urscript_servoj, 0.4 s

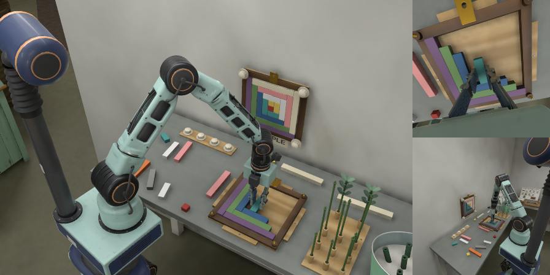R joints 10 36 -24 110 23 38 -58, 434 -222 39, 0 0 -100, 18 -98 0, 22. Torso joints 380. Base. Camera -401 -804 1205, 54 53 -65, 68 -73 -3
servoj([0.1719, 0.6324, -0.4116, 1.9286, 0.3972, 0.6606, -1.0115])
rq_move(213)
set_torso([0.380])
set_base([0.000, 0.000, 0.0000])

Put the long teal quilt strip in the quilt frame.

servoj([0.1751, 0.6355, -0.4080, 1.9296, 0.3998, 0.6554, -1.0146])
rq_move(186)
